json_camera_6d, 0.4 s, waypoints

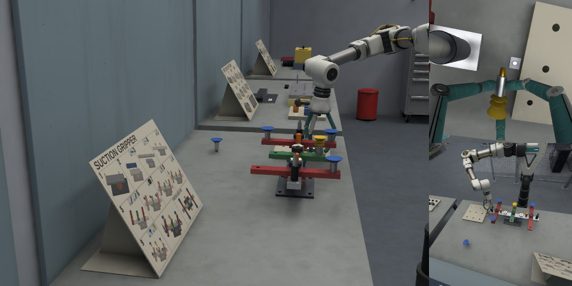R 367 21 1907, -10 94 32, 51 -23 83, 37, tips 0 -13 199, 11 8 201, -42 24 200. Base. Camera 603, 0 -96 -27
{"arm": {"position": [0.367, 0.021, 1.907], "rotation": [-0.857, -0.243, 0.455, 0.506, -0.230, 0.831], "gripper": 0.037, "thumb": [0.000, -0.013, 0.199], "index": [0.011, 0.008, 0.201], "middle": [-0.042, 0.024, 0.200]}, "base": [0.000, 0.000, 0.000]}

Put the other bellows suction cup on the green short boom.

{"arm": {"position": [0.364, -0.076, 1.880], "rotation": [-0.626, -0.196, 0.755, 0.774, -0.035, 0.633], "gripper": 0.022, "thumb": [0.000, -0.004, 0.196], "index": [0.003, -0.003, 0.197], "middle": [-0.042, 0.024, 0.199]}, "base": [0.000, 0.000, 0.000]}
